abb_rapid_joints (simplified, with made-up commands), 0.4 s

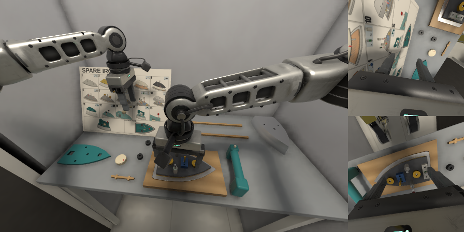R joints 105 13 -102 111 -79 76 -80, 325 14 79, 0 0 -100, 8 100 0, 110. L joints 106 40 -95 84 102 -97 -47, 500 217 172, 0 0 -100, -100 0 0, 58. Torso joints 325. Base. Camera 126 8 411, 79 7 -61, 9 -100 0
T_ROB_R: MoveAbsJ [104.9,12.6,-102.3,111.4,-79.2,76.5,-79.8], v10, fine, tool0;
T_ROB_R: g_MoveTo 110.0;
T_ROB_L: MoveAbsJ [105.8,40.3,-94.6,83.8,101.6,-97.0,-46.6], v10, fine, tool0;
T_ROB_L: g_MoveTo 57.6;
Set_torso [325.2];
Set_base [0.0,0.0,0.0];

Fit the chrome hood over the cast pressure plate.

T_ROB_R: MoveAbsJ [105.5,19.9,-104.0,101.8,-77.1,78.6,-69.5], v300, fine, tool0;
Set_base [-0.2,0.0,0.0];
